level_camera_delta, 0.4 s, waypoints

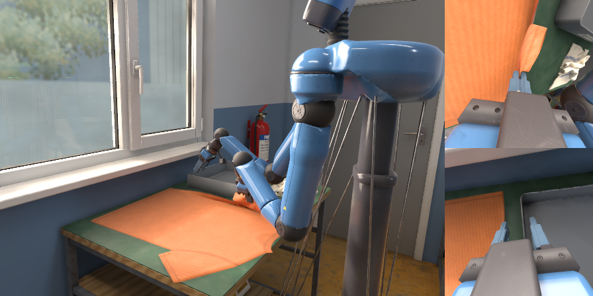R -109 425 1572, -49 83 27, 48 0 88, 46. L 130 467 1258, 21 85 48, 46 -52 72, 4. Base. Camera 546, 0 20 98, 100 -2 0

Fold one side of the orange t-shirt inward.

R431532475500494501500 L498500496503501498496 B500500500
